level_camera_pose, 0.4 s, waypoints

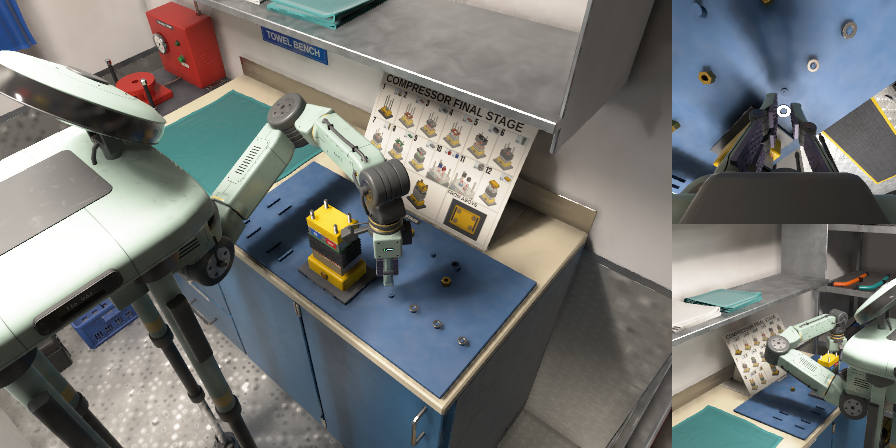R 37 826 684, 1 100 0, 1 0 -100, 16. Base. Camera 912, -6 70 71, 100 9 0
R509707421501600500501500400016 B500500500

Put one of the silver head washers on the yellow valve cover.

R497673424500600500501500400009
